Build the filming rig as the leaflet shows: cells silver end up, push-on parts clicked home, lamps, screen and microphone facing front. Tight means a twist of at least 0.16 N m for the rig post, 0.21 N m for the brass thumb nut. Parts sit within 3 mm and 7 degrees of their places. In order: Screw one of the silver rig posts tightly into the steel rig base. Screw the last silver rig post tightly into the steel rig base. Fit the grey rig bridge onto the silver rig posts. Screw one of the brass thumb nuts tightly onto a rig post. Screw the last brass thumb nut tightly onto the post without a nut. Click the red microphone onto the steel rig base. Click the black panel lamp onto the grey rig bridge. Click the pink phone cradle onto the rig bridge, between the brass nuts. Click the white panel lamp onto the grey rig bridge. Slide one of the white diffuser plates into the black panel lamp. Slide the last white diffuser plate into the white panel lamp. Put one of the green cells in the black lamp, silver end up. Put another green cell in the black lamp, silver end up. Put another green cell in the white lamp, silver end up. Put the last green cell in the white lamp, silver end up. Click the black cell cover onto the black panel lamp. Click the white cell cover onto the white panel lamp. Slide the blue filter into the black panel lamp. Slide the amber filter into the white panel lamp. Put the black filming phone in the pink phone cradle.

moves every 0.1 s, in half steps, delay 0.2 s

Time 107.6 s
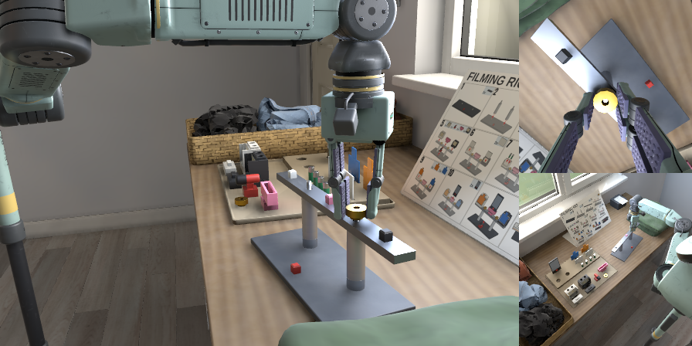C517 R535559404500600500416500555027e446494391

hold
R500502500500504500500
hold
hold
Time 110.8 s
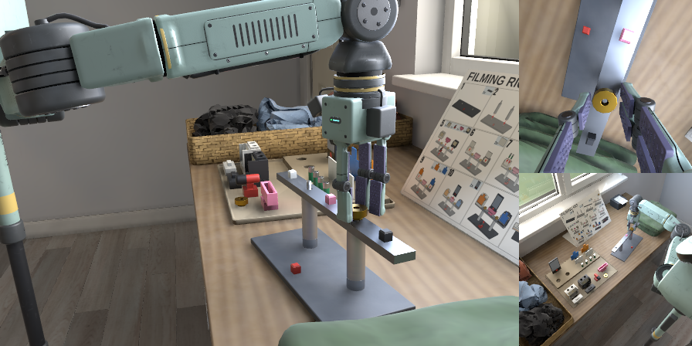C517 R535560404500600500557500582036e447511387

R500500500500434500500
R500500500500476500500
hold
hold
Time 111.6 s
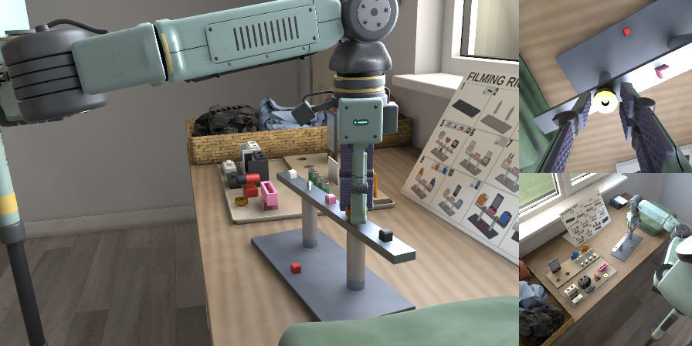C517 R535560404500600500519500598032e447511387

R501500502500602500500
R501500502500604500500
R501500502500606500500
R501500502500602500500e500500500
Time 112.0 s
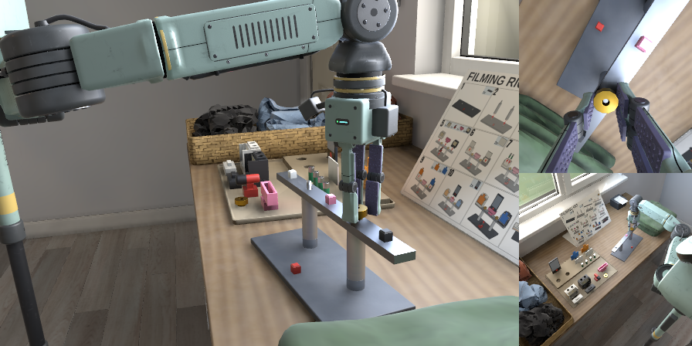C517 R535560403500600500576500565027e447509387

R501500502500602500500
R502500503500604500500
R502500503500604500500
R504500502500602500500
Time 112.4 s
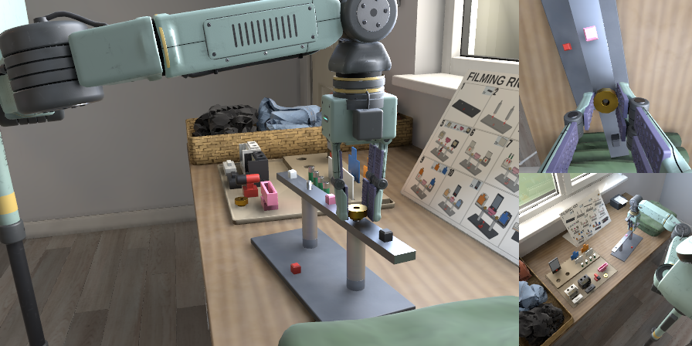C517 R535560403500600500600500494026e447509387

R504500502502602499500
R504500502502604499500
R504500502500606500500
R504500502500604500500
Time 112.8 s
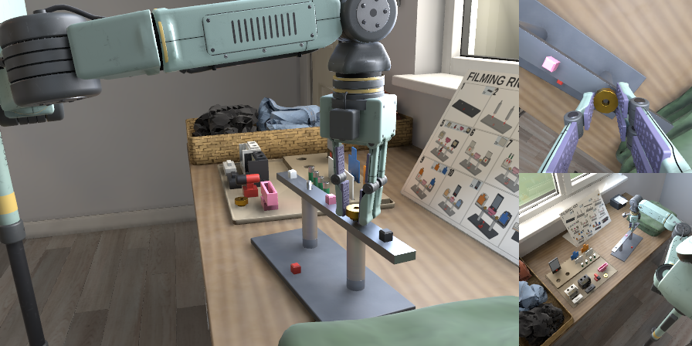C517 R535560403500600500568501427026e446507387

R506500501500604500500
R504500499499602498500
R504500499499604498500
R504500499499604498500
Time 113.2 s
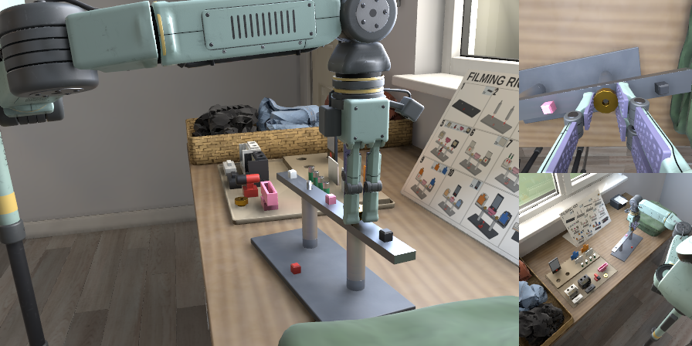C517 R535560404499600500497500400026e446504388

R504500499499602498500
R504500499499604498500
R503500498499604498500
R503500498500606500500
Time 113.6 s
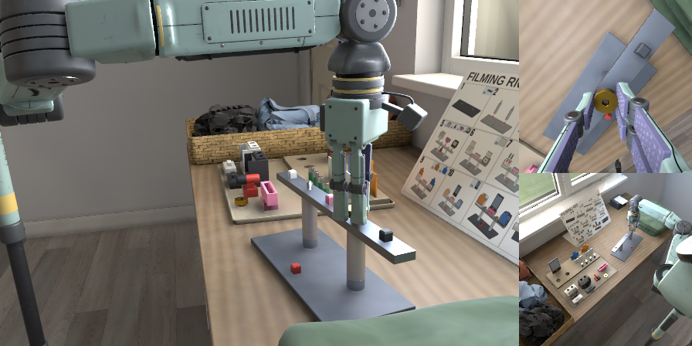C517 R535560404500600500428500430026e446501389

R503500498500606500500
R502500499500604500500
R502500499500604500500e501488504
R502500499498604501500
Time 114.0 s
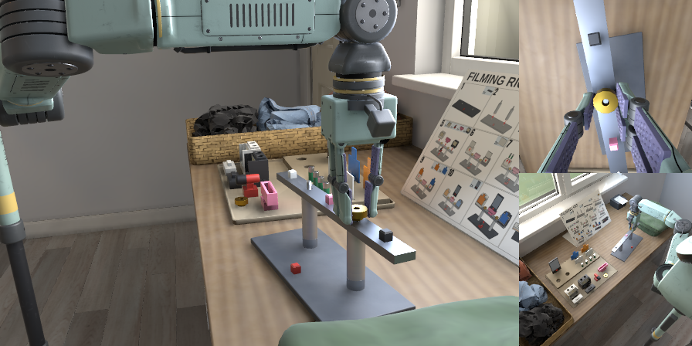C517 R535560404500600501401500510026e446497390

R502500499498602501500
R502500499500596500500
R500500500500562500500
R500500500
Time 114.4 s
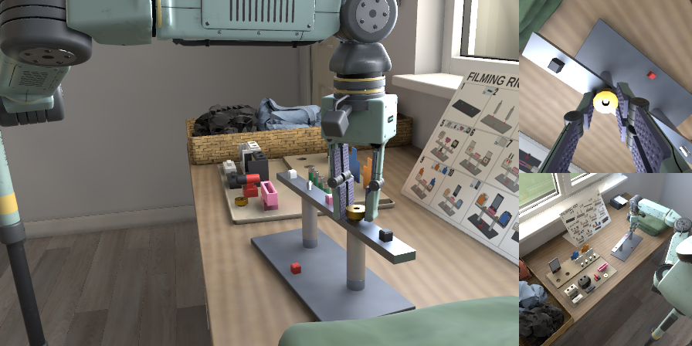C517 R535560404500600500435500576026e446494391

R500500500500504500500
hold
hold
R500500500500478500510
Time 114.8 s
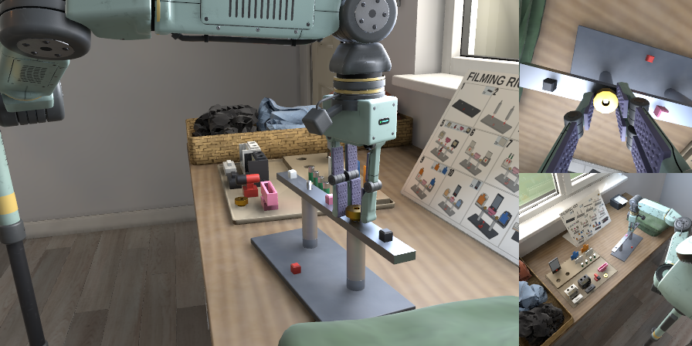C517 R535560404500600500442500582026e446493391

R500500500500452500500
R500500500500422500500
R500500500500400500500
R500500500500392500500
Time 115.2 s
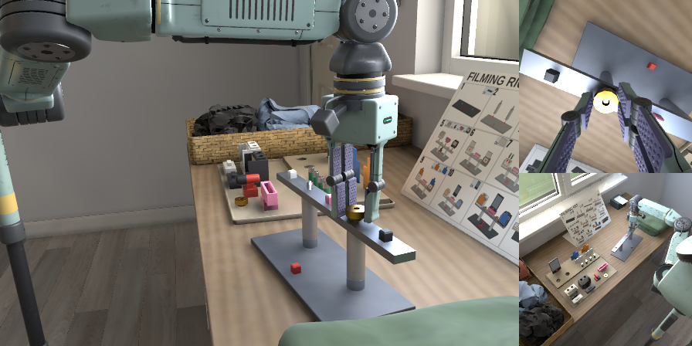C517 R535560404500600500419500558037e446495391

R500500500500388500500
R500500500500388500500
R500502500500390500500
R500500500502390499500
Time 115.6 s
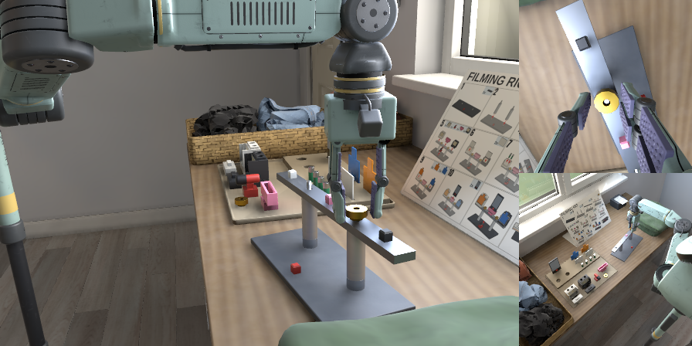C517 R535560404500600500402500481037e446499389

R500500500502390499500
R500500500499390498500
R500500500499390498500
R500500500500390500500
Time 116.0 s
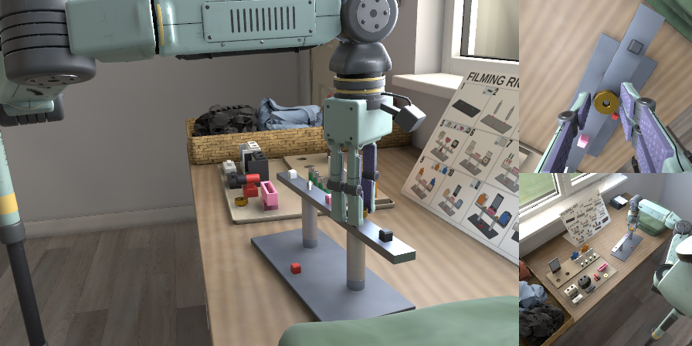C517 R535560404500600500456500410037e446502388

R499500498500388500500
R500500500500388500500
R500500500500390500500
R500500500500390500500
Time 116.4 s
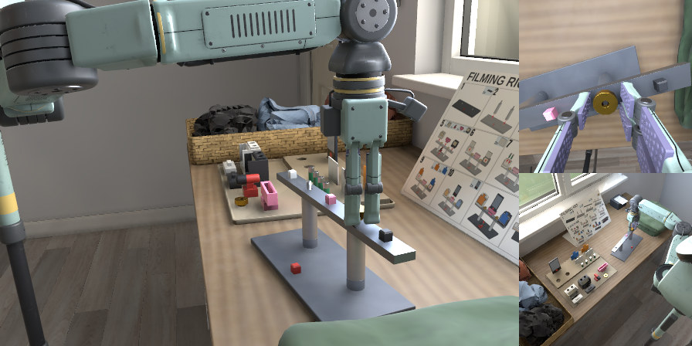C517 R535560403500600500527500404037e446505388

R500502500500388500500
R500500500500390500500
R500500500500388500500
R500500500500390500500
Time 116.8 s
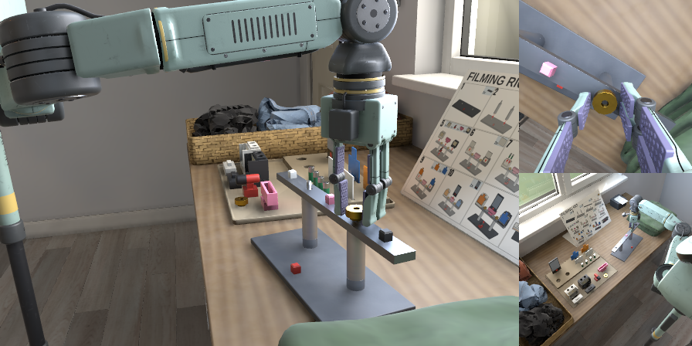C517 R535560403500600500589500454037e447508387

R500500500500390500500
R500500500500390500500
R501500502500390500500
R501500502500388500500
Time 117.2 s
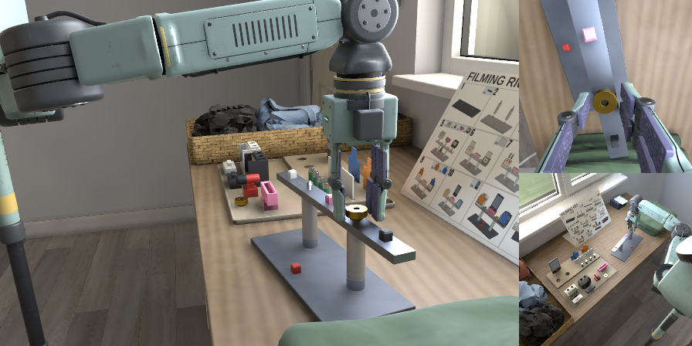C517 R535560403500600500594500533037e447509387

R500500500500390500500
R499500498500392500500
R500500500500398500500
R500500500500434500500
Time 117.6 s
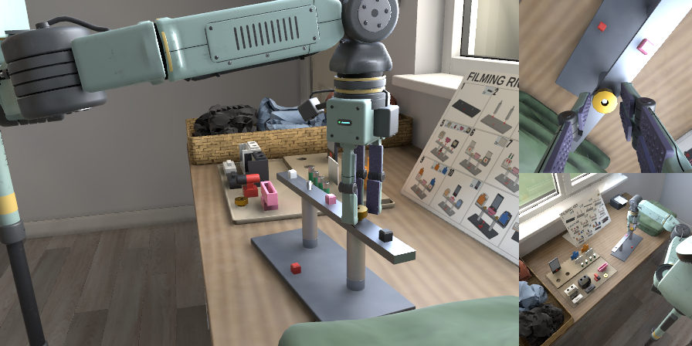C517 R535560403500600500540500592037e447511387

R500500500500478500500
hold
hold
R500500500500518500481
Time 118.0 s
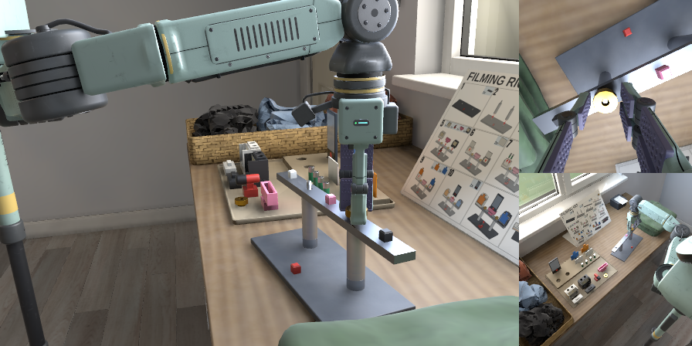C517 R535560403499600500511500599037e448511387

R500500500500538500500
R500500500500566500500
R500500500500590500500
R501500502500600500500
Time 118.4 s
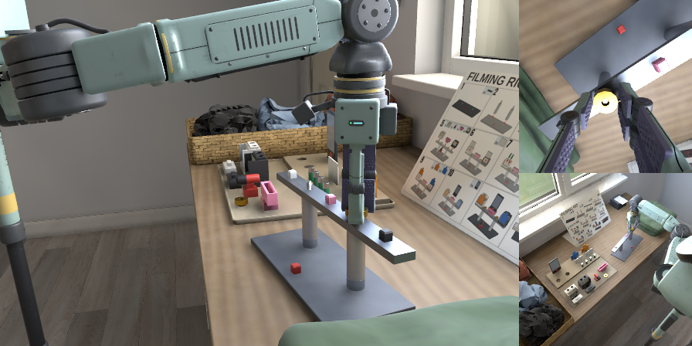C517 R535560403499600500539500592028e447511387

R501500502500604500500
R501500502500604500500e500500500
R501500502500604500500
R502500503500604500500
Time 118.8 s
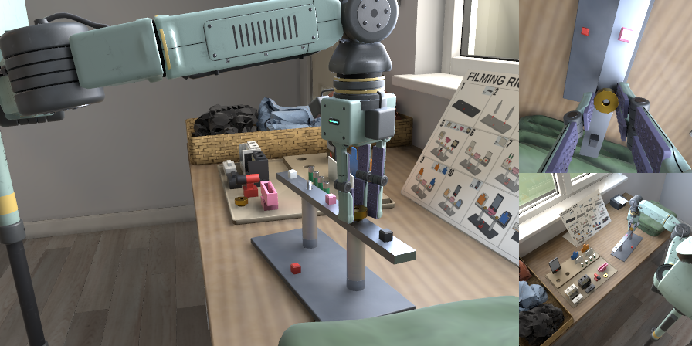C517 R535560403499600500591500541027e447510387

R502500503500604500500
R504500502500602500500
R504500502500602500500
R504500502500602500500
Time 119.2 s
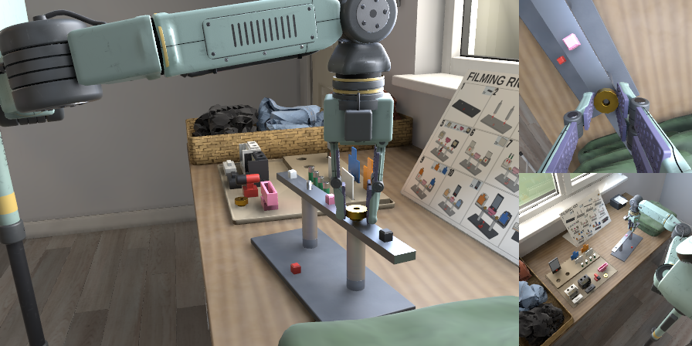C517 R535560403499600500594501465027e447508387

R504500502500604500500
R506500501499606498500
R506500501499604498500
R504500499501602497500
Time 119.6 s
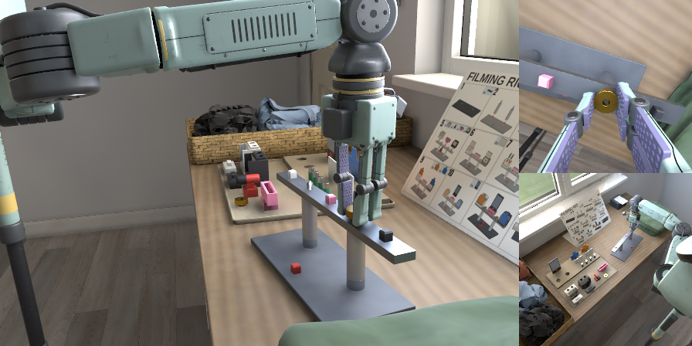C517 R535560404499600500543501410027e447506388

R504500499499606498500
R504500499500604500500
R504500499499602498500
R504500499499604498500
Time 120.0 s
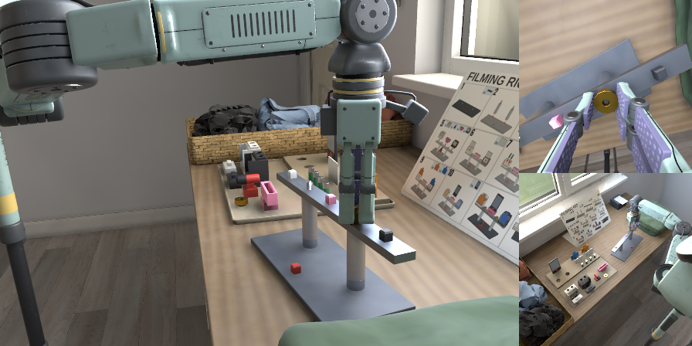C517 R535560404499600501460500408027e446503388

R503500498499604498500
R503500498500602500500e498494501
R502500499500604500500
R502500499500604500500
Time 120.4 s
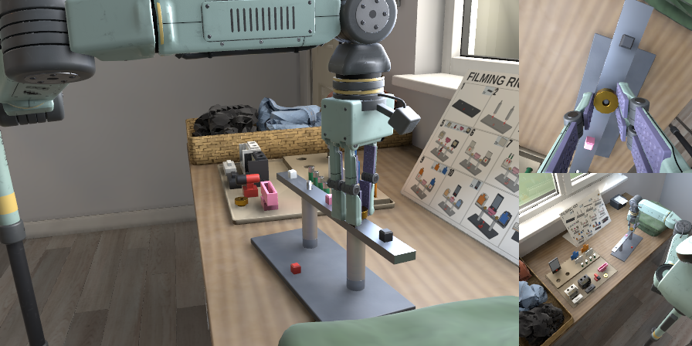C517 R535560404500600501407500462027e446501389

R502500499500604500500
R502500499498604501500
R502500499498604501500
R500500500498604501500
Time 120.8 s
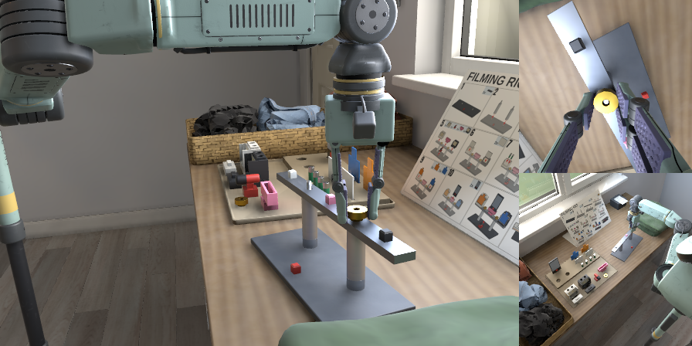C517 R535560404500600501404500529027e446498390

R500500500500596500500
R500500500500562500500
R500500500500520500500
hold
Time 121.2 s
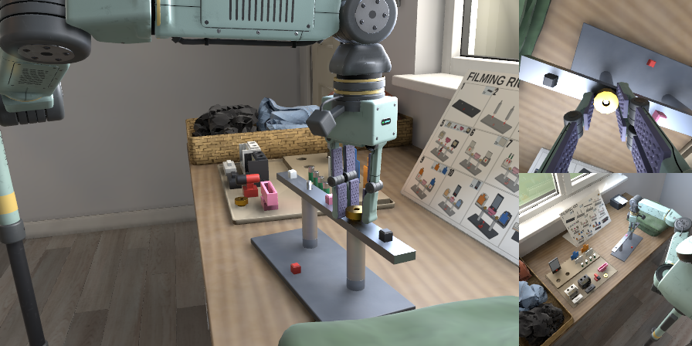C517 R535560403500600500441500580027e446494391

hold
R500500500500478500510
R500500500500452500500
R500500500500424500500
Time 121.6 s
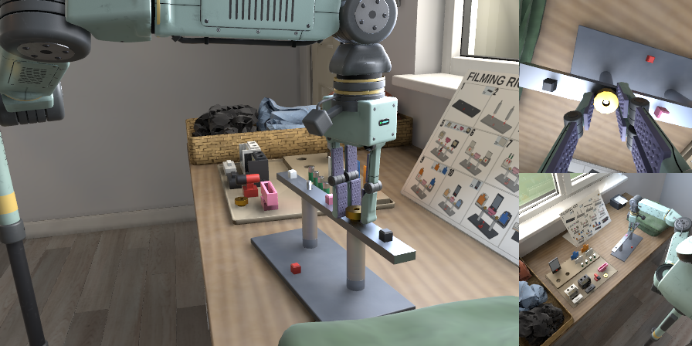C517 R535560403500600500437500577027e446494391

R500500500500402500500
R500500500500392500500
R500500500500390500500
R500500500499390498500
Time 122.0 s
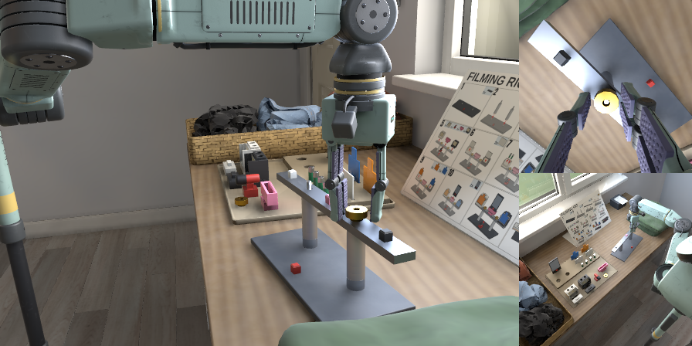C517 R535560404500600500401500511037e446498390

R500500500499390498500
R500500500500390500500
R500500500500388500500
R500500500500388500500
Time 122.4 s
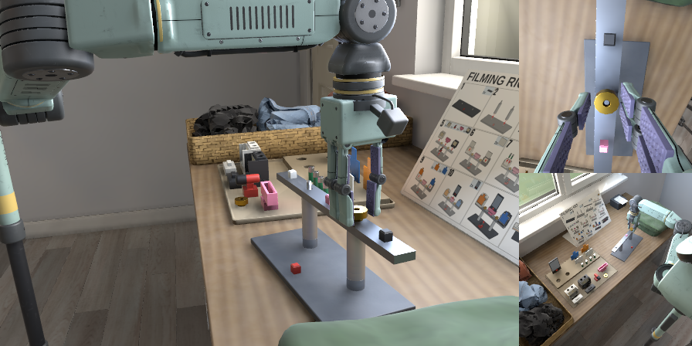C517 R535560404500600500424500435037e446501389

R500502500500392500500
R500500500500392500500
R500500500500388500500
R500500500500388500500
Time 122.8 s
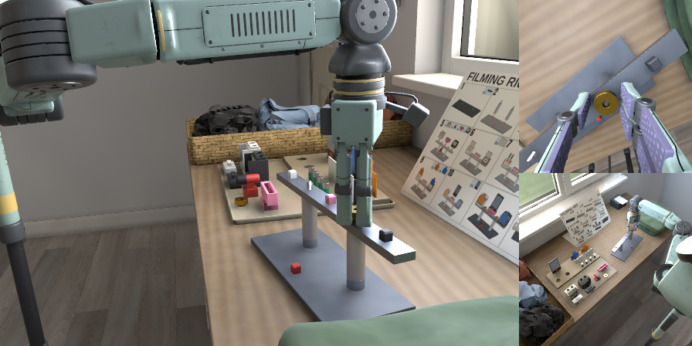C517 R535560404500600500495500400037e446504388

R500500500500388500500
R500500500500390500500
R500500500500388500500
R500500500500392500500
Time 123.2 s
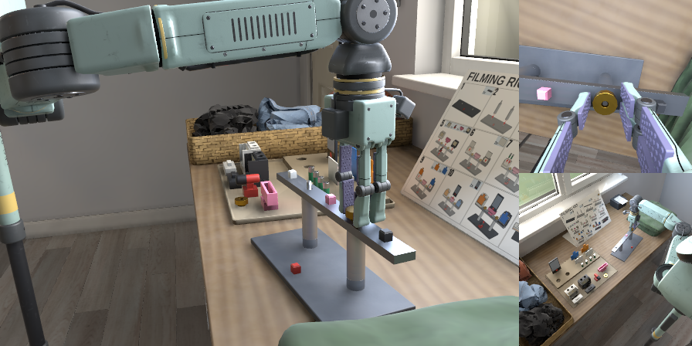C517 R535560404500600500563500423037e447507387

R500500500500388500500
R500500500500388500500
R500500500500388500500
R500500500500392500500
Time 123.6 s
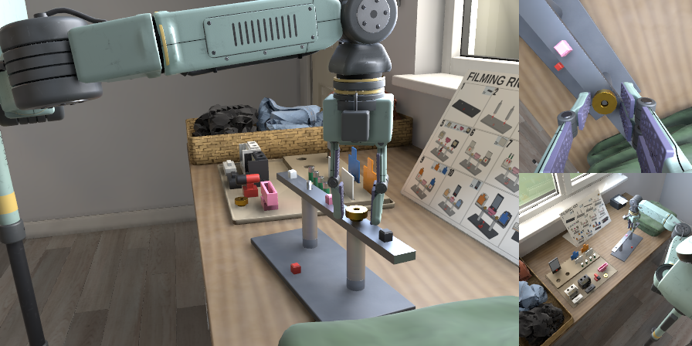C517 R535560403500600500600500494037e447509387

R500500500500390500500
R500500500500388500500
R500500500500390500500
R500500500500390500500
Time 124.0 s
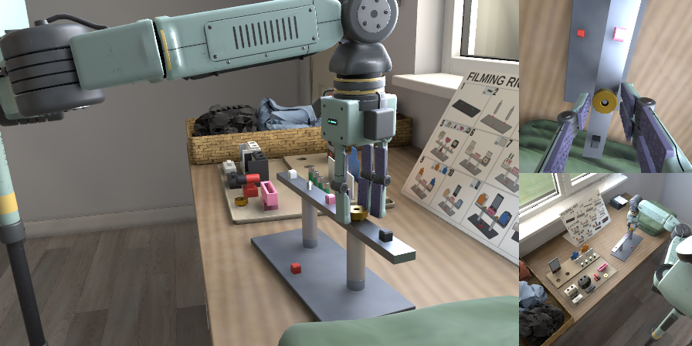C517 R535560403500600500565500576037e447510387

R500500500500398500500
R500500500500436500500
hold
hold
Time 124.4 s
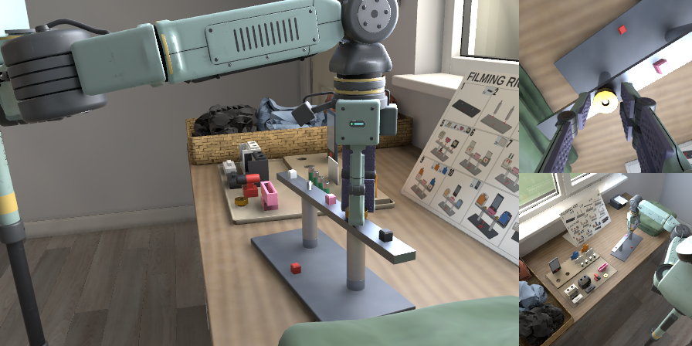C517 R535560403500600500512500599037e447511387

R500502500500500500500
hold
R500500500
R500500500500504500480
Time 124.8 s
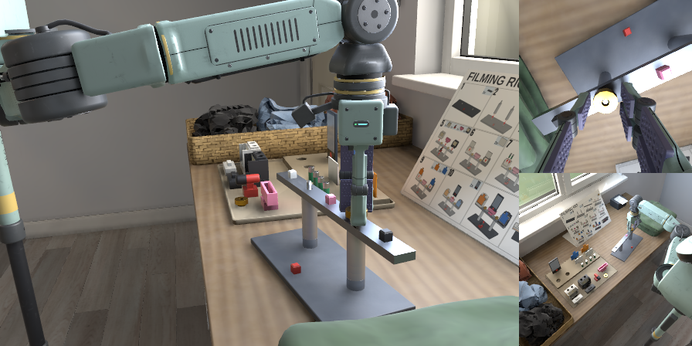C517 R535561403500600500511500599037e447512387

R500500500500518500500
R500500500500536500500
R500500500500564500500
R501500502500590500500
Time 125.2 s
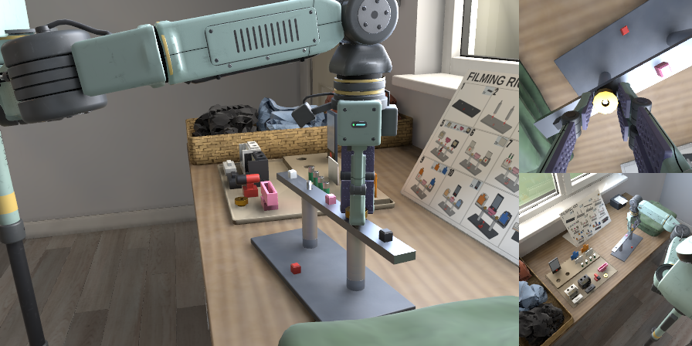C517 R535561403500600500525500597028e447511387

R501500502500600500500e500500500
R501500502500604500500
R501500502500604500500
R501500502500604500500
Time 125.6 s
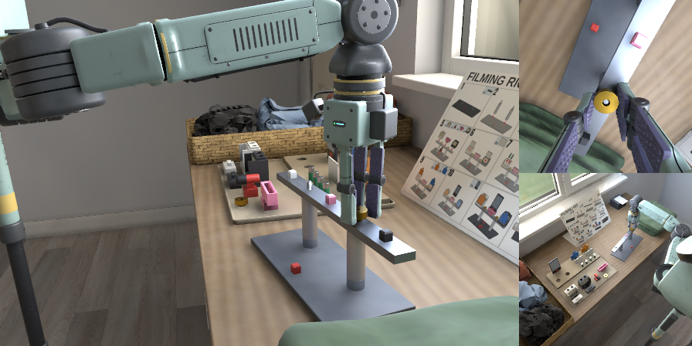C517 R535561403499600500582500558027e447511387

R502500503500604500500
R502498503500606500500
R504498502500602500500
R504498502500602500500
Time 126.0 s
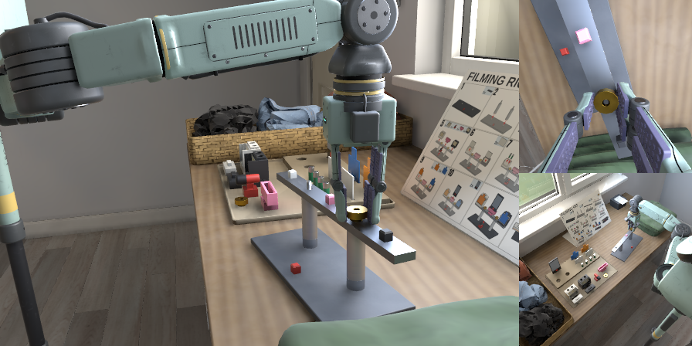C517 R535561403499600500599501484027e447509387

R504498502499604498500
R504498502499604498500
R504500499499604498500
R504500499501604497500
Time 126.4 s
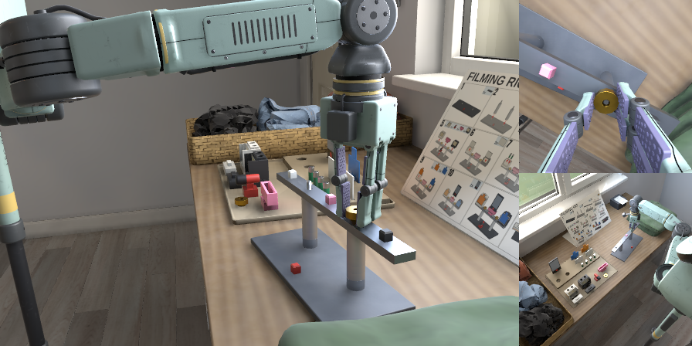C517 R535561403499600500560501420027e447507387

R504498499499604498500
R504498499499604498500
R504498499499606498500
R504498499499604498500e498494501
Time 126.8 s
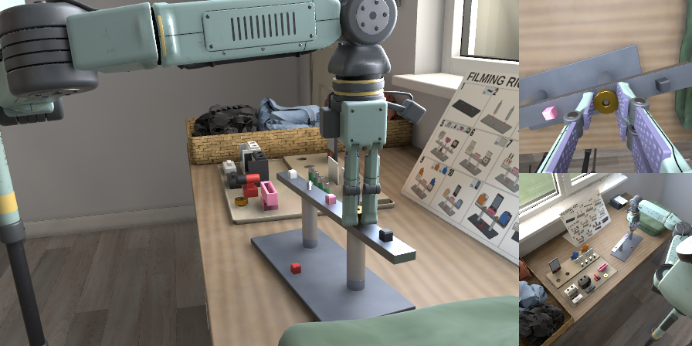C517 R535561404499600500488500401027e446504388

R503498498500604500500
R503498498500604500500
R502500499499604498500
R502500499497604499500
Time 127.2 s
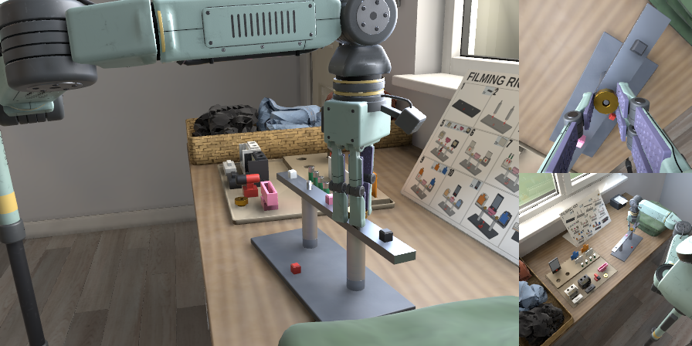C517 R535561404500600501422500438027e446503388

R502500499498606501500
R502498499500604500500
R502498499500602500500
R500500500500602500500
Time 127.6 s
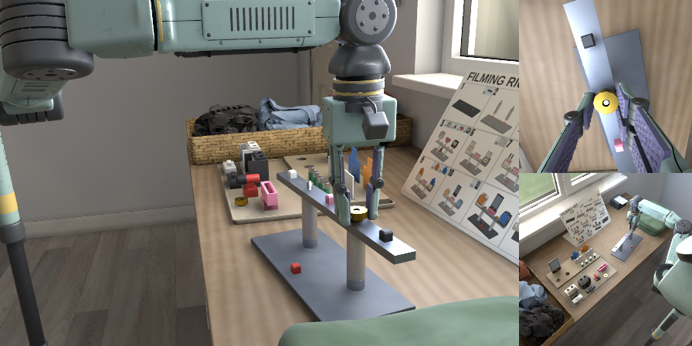C517 R535561404500600500402500519027e446499389

R500500500500604500500
R500500500501596502500
R500500500500562500500
hold
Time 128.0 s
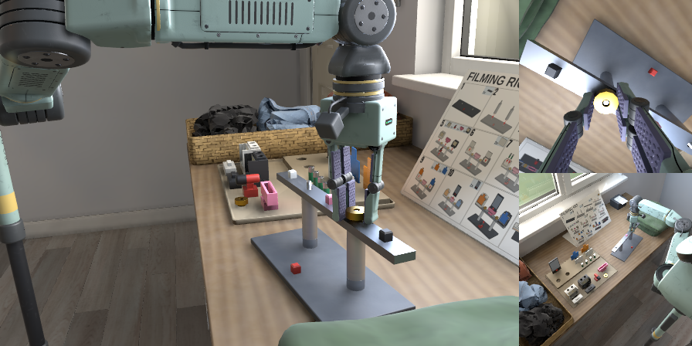C517 R535561403500600500434500575027e446495390

R500498500500504500500
hold
hold
hold
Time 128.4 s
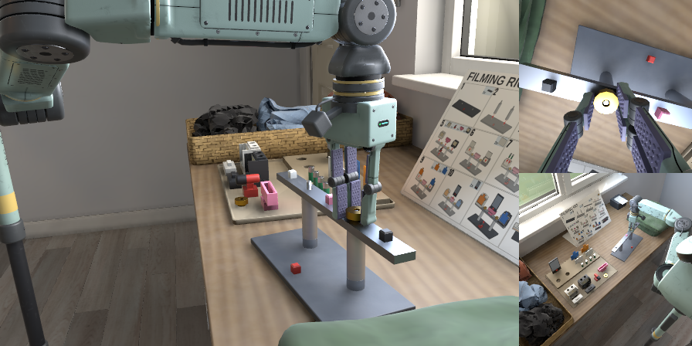C517 R535561403500600500442500581027e446495390

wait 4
R501496502500478500510
R501496502500452500500
R500498500500422500500
R499500498500402500500
R500502500500390500500
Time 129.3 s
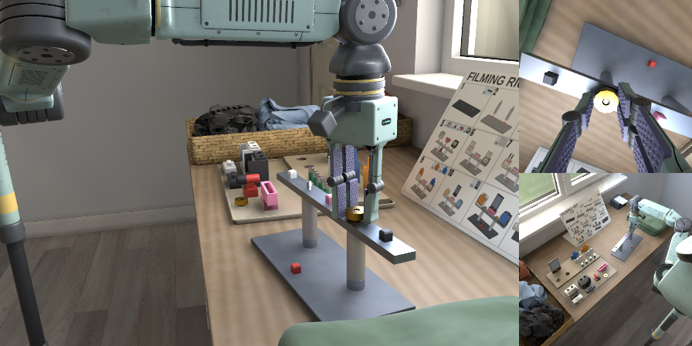C517 R536560404500600500424500565036e446496390

R500500500500390500500
R500500500500390500500
R500500500500390500500
R500502500500388500500
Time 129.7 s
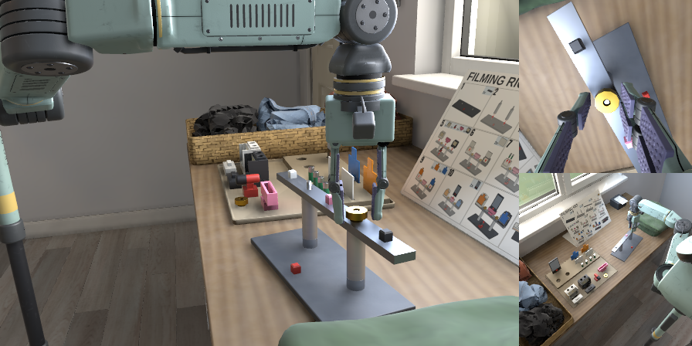C517 R535560404500600500400500491037e446500389

R500500500499390498500
R500500500499388498500
R500500500500388500500
R500500500500390500500
